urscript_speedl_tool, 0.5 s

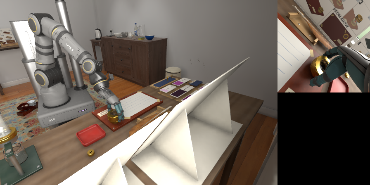R -118 364 526, -1 100 1, 69 2 -73, 72, tips 12 -3 105, 18 82 105, 3 82 106. Base. Camera 1144, -2 45 89, 100 5 0

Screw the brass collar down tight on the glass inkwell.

speedl(in_tool([0.000, -0.002, 0.000, -0.01, -0.02, -1.26]), a=5)
rq_move(28)
set_thumb([0.000, 0.000, 0.000])
set_index([0.000, 0.000, 0.000])
set_middle([0.000, 0.000, 0.000])
set_base([0.000, 0.000, 0.000])
